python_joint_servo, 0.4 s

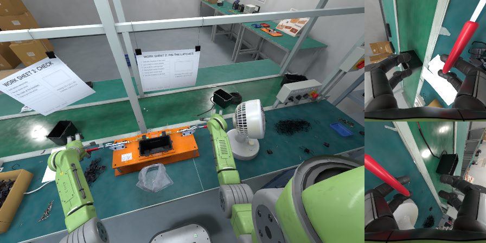R joints 12 -15 58 55 -2 -59 38, 645 -372 866, 67 -37 -64, 56 -31 77, 56, tips 18 -36 136, 18 36 136, -18 36 136, -18 -36 136. L joints 23 -11 53 56 23 -57 5, 651 408 866, 74 20 -64, -62 -16 -77, 55, tips 18 36 136, 18 -36 135, -18 -36 136, -18 35 136. Torso joints 697. Base. Head -14 49. Camera 109 -19 1541, 64 -16 -75, -25 -97 0
right.servo_j([0.204, -0.269, 1.019, 0.959, -0.027, -1.027, 0.667])
right.gripper.move(0.056)
right.move_thumb(0.018, -0.036, 0.136)
right.move_index(0.018, 0.036, 0.136)
right.move_middle(-0.018, 0.036, 0.136)
right.move_ring(-0.018, -0.036, 0.136)
left.servo_j([0.396, -0.194, 0.934, 0.981, 0.401, -0.998, 0.087])
left.gripper.move(0.055)
left.move_thumb(0.018, 0.036, 0.136)
left.move_index(0.018, -0.036, 0.135)
left.move_middle(-0.018, -0.036, 0.136)
left.move_ring(-0.018, 0.035, 0.136)
torso.move(0.697)
base.move(0.000, 0.000, 0.000)
head.move(-0.249, 0.850)

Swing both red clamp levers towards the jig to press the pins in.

right.servo_j([0.211, -0.293, 1.110, 0.999, 0.058, -1.143, 0.627])
right.gripper.move(0.055)
right.move_thumb(0.018, -0.035, 0.136)
right.move_index(0.018, 0.036, 0.135)
left.servo_j([0.403, -0.213, 1.027, 1.019, 0.455, -1.134, 0.120])
left.move_index(0.018, -0.036, 0.136)
left.move_ring(-0.018, 0.036, 0.136)
